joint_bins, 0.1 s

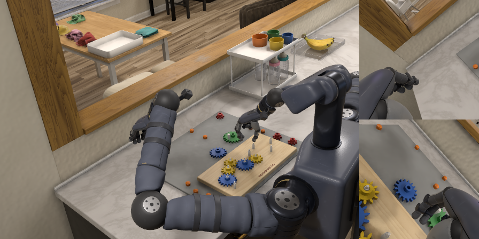R joints 81 83 -84 129 -118 57 -137, 462 -304 92, 2 1 -100, 98 19 2, 34, tips 14 23 124, 24 71 126, 7 71 125, -10 40 65, -21 38 59. L joints 103 43 -68 104 77 -95 51, 540 159 321, 0 0 -100, -99 13 -1, 96, tips 15 12 123, 21 -106 124, 4 -106 125, -13 -107 122, -28 -104 102. Torso joints 724. Base. Camera -274 998 1109, 55 -66 -52, -80 -59 -10

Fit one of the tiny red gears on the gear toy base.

135 122 121 115 124 129 135 91 128 128 128 128 128 128 128 128 128 128 128 128 128 128 128 128 128 128 128 128 128 128 255 128 128 128 128 128 128 128 128 128 128 128 128 128 128 128 127 128 128 128
